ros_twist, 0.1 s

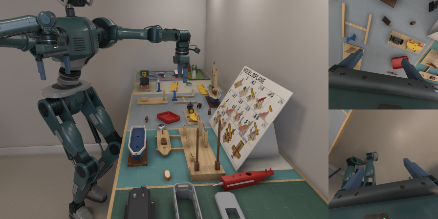R 284 -351 267, 0 0 -100, 0 -100 0, 110. L 600 161 172, 0 1 -100, 63 -78 0, 110. Base. Camera 1200 -1068 500, -47 81 -34, 87 49 -2

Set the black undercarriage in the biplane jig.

right_twist: {linear: {x: 0.000, y: 0.000, z: 0.000}, angular: {x: 0.00, y: 0.00, z: 0.00}}
right_gripper: {position: 0.110}
left_twist: {linear: {x: 0.000, y: 0.000, z: 0.000}, angular: {x: 0.00, y: 0.00, z: 0.00}}
left_gripper: {position: 0.110}
cmd_vel: {linear: {x: 0.099, y: 0.099}, angular: {z: -0.29}}
